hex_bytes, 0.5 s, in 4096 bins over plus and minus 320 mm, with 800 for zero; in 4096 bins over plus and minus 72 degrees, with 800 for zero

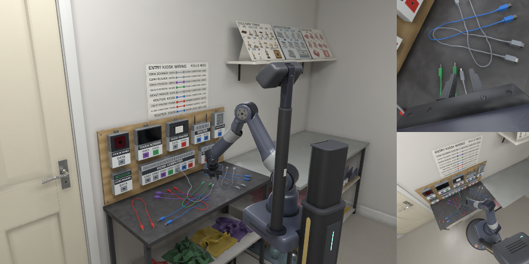R 95 744 1628, 11 82 56, 98 1 -21, 32. Base. Camera 820, 0 27 96, 100 0 0

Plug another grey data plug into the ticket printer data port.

7D97D08967B280A865B63800800800
